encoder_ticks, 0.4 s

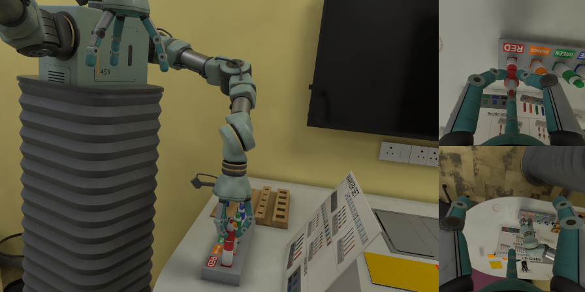R joints 113 52 -80 119 -114 135 112, 377 -244 516, 0 0 -100, 0 100 0, 142, tips 0 -82 147, 71 41 147, -71 41 147. L joints 81 -2 -118 61 -105 72 -170, 541 -31 126, 1 0 -100, -83 56 -1, 20, tips 0 16 146, 14 -9 146, -19 -11 146. Torso joints 487. Base. Camera 957 -818 534, -50 84 -21, 85 52 9
3331,2636,1138,3407,753,3587,3327,142,0,-82,147,71,41,147,-71,41,147,2973,2027,708,2745,853,2867,117,20,0,16,146,14,-9,146,-19,-11,146,487,0,0,2048

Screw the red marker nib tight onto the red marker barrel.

3331,2636,1137,3407,753,3587,3327,142,0,-82,147,71,41,147,-71,41,147,2972,2027,709,2742,851,2871,148,26,0,19,146,17,-11,146,-22,-13,146,487,0,0,2048
